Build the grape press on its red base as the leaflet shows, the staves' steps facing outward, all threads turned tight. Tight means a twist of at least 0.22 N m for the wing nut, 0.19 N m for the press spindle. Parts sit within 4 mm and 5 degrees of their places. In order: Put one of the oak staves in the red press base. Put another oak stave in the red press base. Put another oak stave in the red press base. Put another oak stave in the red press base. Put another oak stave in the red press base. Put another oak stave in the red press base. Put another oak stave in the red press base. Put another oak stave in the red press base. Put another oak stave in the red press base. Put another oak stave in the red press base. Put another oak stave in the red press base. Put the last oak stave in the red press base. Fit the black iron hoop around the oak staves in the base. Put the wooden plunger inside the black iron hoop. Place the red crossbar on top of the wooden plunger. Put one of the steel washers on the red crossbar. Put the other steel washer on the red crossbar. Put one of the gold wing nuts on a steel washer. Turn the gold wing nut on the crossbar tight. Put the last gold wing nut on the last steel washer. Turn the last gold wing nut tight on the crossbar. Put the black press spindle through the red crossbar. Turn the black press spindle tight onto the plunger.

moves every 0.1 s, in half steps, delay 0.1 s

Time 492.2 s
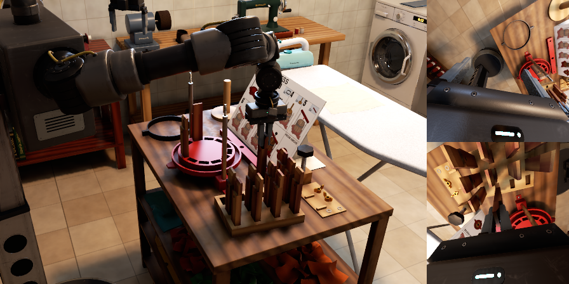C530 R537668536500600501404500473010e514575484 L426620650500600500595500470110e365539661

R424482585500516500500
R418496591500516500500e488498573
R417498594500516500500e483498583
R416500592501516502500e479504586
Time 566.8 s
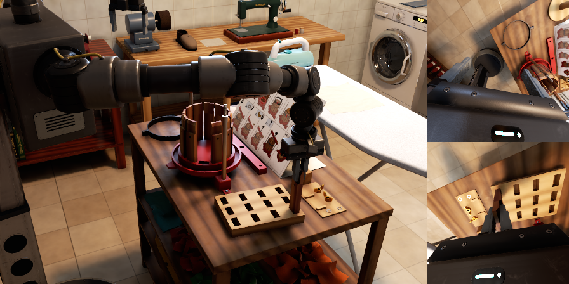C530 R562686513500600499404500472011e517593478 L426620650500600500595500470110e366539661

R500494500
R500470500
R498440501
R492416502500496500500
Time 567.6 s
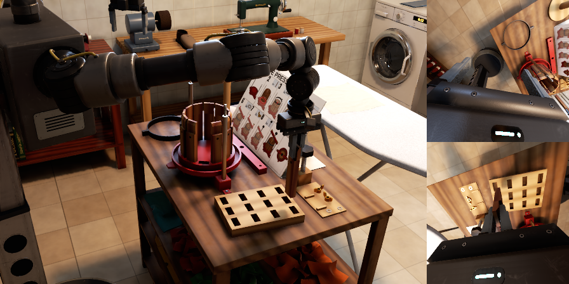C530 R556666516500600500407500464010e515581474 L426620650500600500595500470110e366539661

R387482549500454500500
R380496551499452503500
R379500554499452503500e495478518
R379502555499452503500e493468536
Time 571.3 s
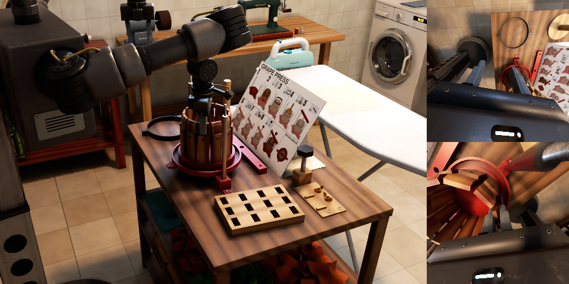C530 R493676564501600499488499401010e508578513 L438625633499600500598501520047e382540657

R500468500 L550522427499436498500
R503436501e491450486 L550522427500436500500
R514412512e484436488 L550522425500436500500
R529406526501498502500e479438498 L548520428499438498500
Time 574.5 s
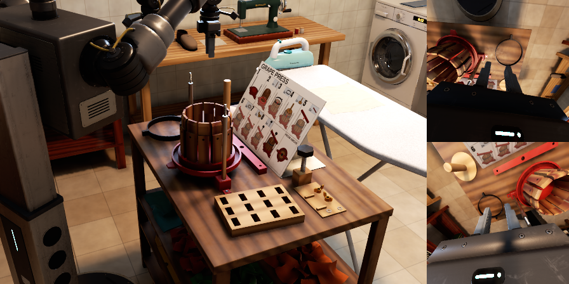C530 R497637642500600501526501404030e493559578 L447638629500600501473499596030e393550650

L497500503 B514501555
B510501542
B506500526
hold
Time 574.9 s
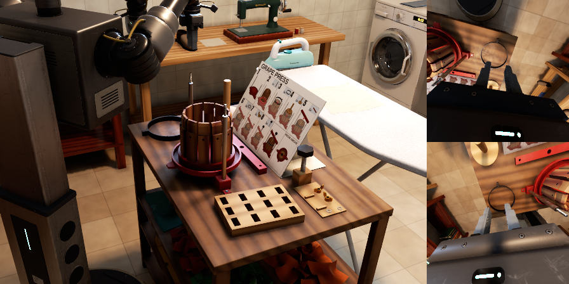C530 R481638664500600500540500408030e487559600 L435638644500600500460500591030e377550655

R504498494 L504498494
hold
hold
hold
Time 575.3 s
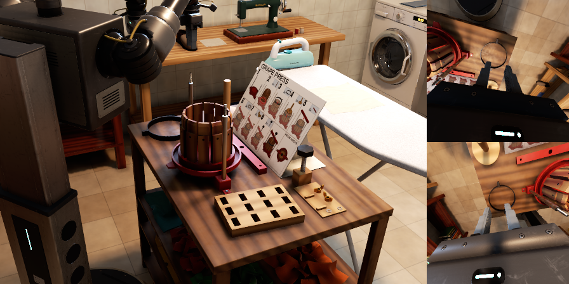C530 R481637663500600500541500409030e487559601 L435638643500600500459500591030e376550656

R498500501
hold
hold
hold
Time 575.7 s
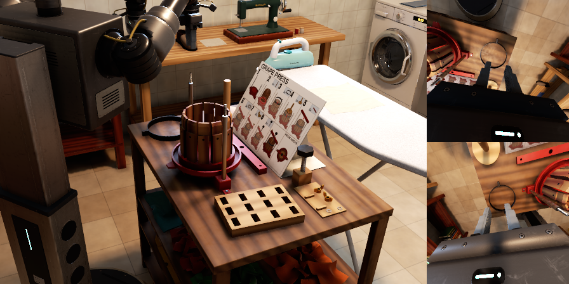C530 R481637664500600500541500409030e487559601 L435638643500600500459500591030e376550655

hold
R500500500
R500514500 L500514500
R499542498 L499542498
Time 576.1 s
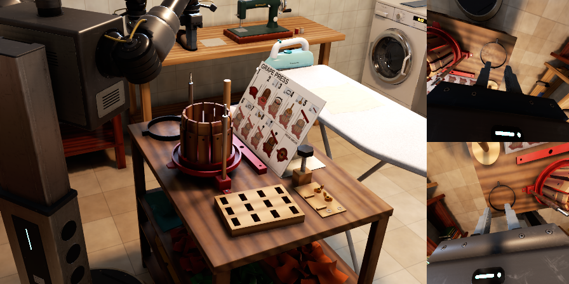C530 R481638664500600500541500409030e487559601 L435638643500600500459500591030e376550655

R500574500 L499574498
R500602500 L500600500
R501616502 L503614501
R500618500 L502618499
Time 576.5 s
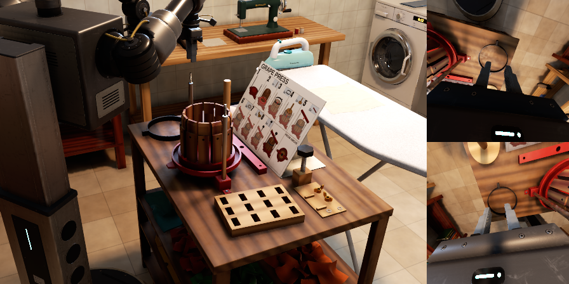C530 R481654663500600500541500409030e491567603 L435654643500600500459500591030e379559659

R499616498 L499618498
R499616496 L496618495e525580513
R499618498 L499618496
R500618500 L499616498
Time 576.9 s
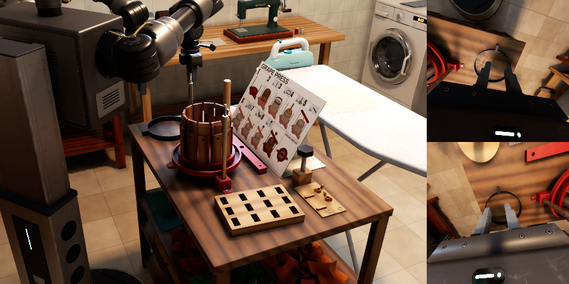C530 R481678663500600500541500409030e493582607 L434678642500600500459500591030e385576663

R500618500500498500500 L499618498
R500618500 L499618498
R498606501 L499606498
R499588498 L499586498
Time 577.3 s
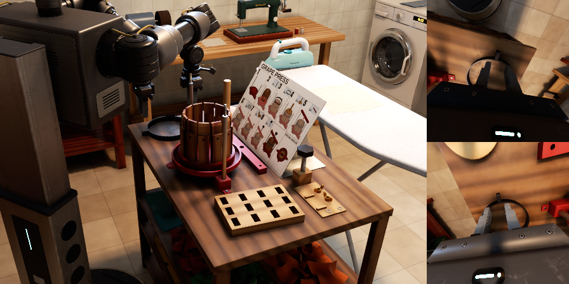C530 R481702663500600499541499409030e491600610 L435702642500600500459500591030e389594663

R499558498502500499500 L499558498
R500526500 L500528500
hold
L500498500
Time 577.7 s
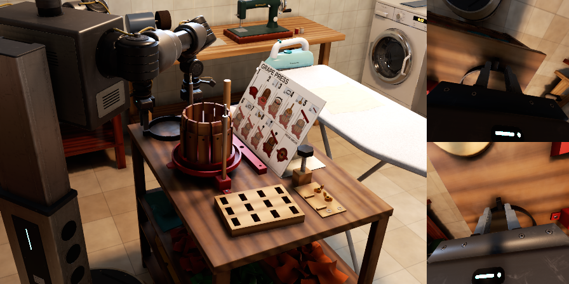C530 R481712663500600500541500409030e488610610 L435713642500600500459500591030e391605662

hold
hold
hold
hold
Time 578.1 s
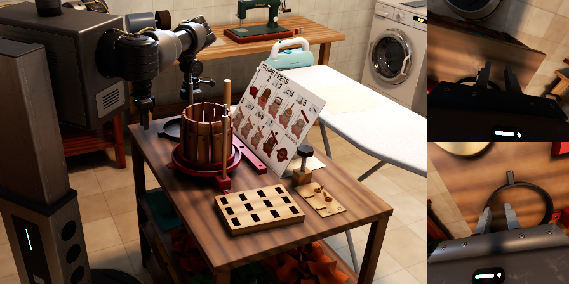C530 R481712663500600500541500409030e488610610 L435712642500600500459500591030e391605662

R529488493 L531486492500498500500e526490483
R559478487500498500500 L560478485500496500500e544486467
R567492487500496500500e536500482 L568492482e550500461
R553514489e519522488 L554514485500498500500
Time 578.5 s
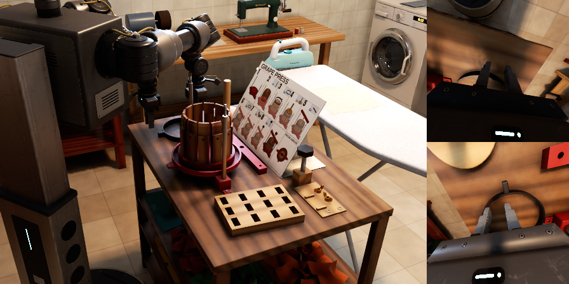C530 R488709662500600500542500409030e492608609 L442710640500600500457500591030e395603659

R525522494e506526492 L527520491
R507506502
hold
R497498499 L499498498
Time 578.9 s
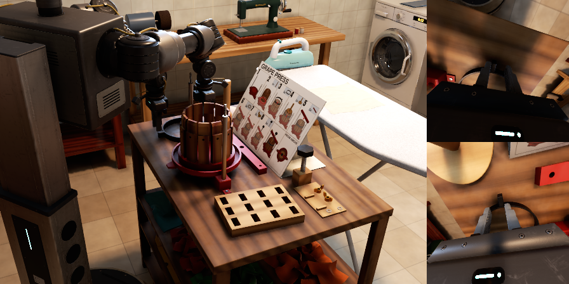C530 R493712661500600500543500410030e494611607 L447712639500600500457500590030e400606655

hold
hold
hold
R500500500
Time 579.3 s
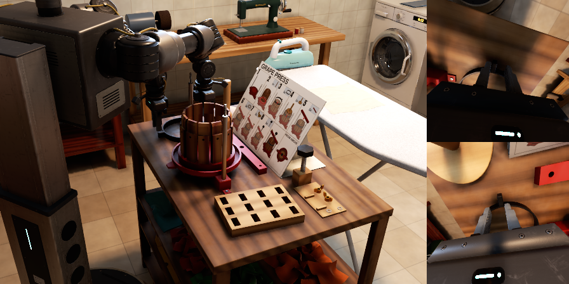C530 R494712661500600500543500410030e494611607 L447712639500600500457500590030e400606655

R500500500 L498500501
L500500500
hold
hold
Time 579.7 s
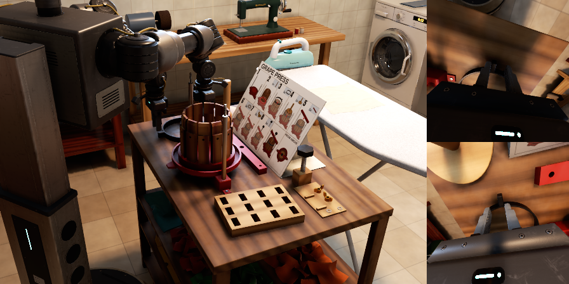C530 R494712661500600500543500410030e494611607 L447712639500600500457500590030e400606655

R500500500
R506492498 L506494498
R516480497 L516482497
R522484495500502500500 L520484498
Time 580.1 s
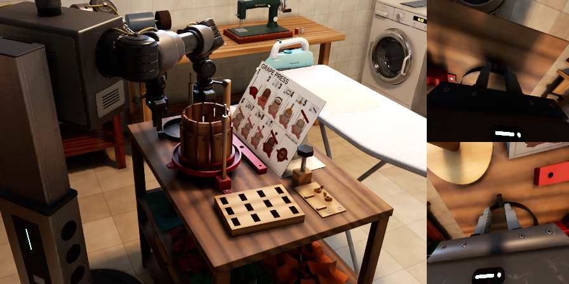C530 R494711661500600500543500410030e495611607 L448712639500600500457500590030e401606654

R518506496 L516504499
R510520497 L508516499500502500500e506522494
L503512501
R501502502
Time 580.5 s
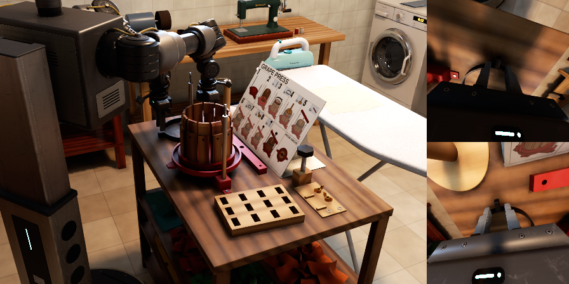C530 R497712660500600500542500409030e496611606 L451712638500600500458500591030e403606653

L500500500
hold
hold
hold
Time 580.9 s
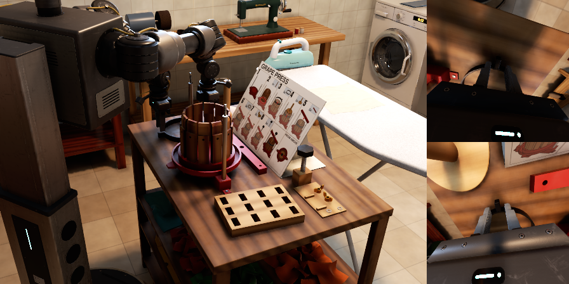C530 R497712660500600500542500409030e496612606 L451712638500600500458500591030e402607653

R498500501
hold
R498498501
hold
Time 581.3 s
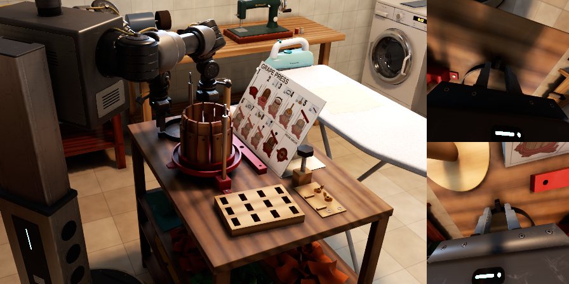C530 R497712660500600500542500409030e496612606 L451712638500600500458500591030e402607653

hold
hold
R497512499 L499512498500498500500
R495524497500498500500 L499522498
R495532497 L499530498e501532496
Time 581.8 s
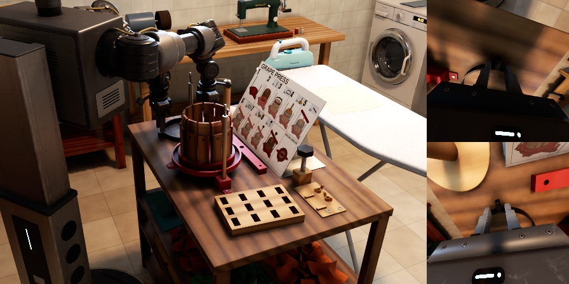C530 R497713660500600500542500409030e496612606 L451714638500600500457500590030e403608652

R497530499 L500530500501500502500e498540494
R500528500 L497530499
R500526500 L497526499
R500516500 L499516498
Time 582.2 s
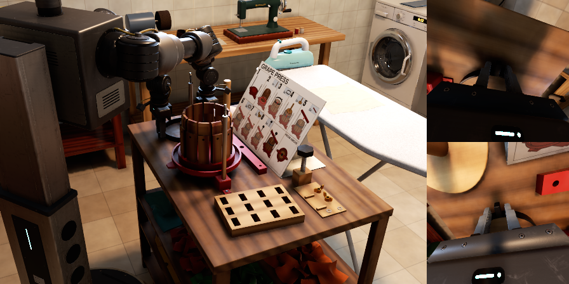C530 R497719660500600500543500410030e493617607 L451720638499600500457500590030e402615651

L500506500
hold
hold
R500500500500500500470 L500500500500500500470
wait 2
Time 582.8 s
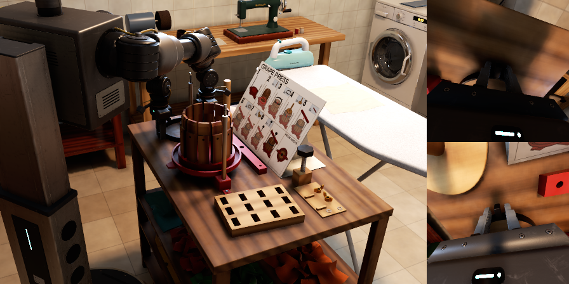C530 R497721660500600500543500410030e492619607 L451721638499600500457500590030e403616651

hold
hold
hold
R500494500 L500494500
R500466500 L500466500
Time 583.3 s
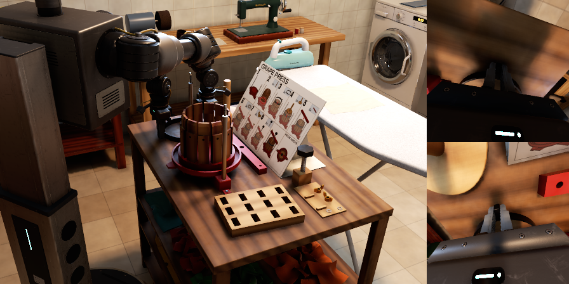C530 R497721660500600500543500410012e492619607 L451721638499600500457500590012e403616651

R500432500 L499430498
R497402497500498500500 L498402494500498500500
R492390494500496500500 L496390489499494498500
R487386494500492500500 L494386481501492497500
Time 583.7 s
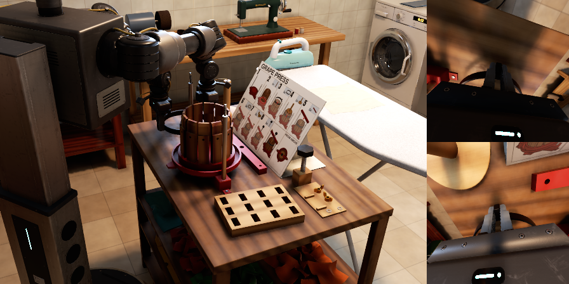C530 R496710660500600500544500410012e497610606 L451710638499600500456500590012e402608653

R481386493500488500500 L491386473500486500500
R474390490500484500500 L490388463500482500500
R469392487500480500500 L489390457500480500500e491414499
R462392485500476500500 L487390452500476500500e496402487
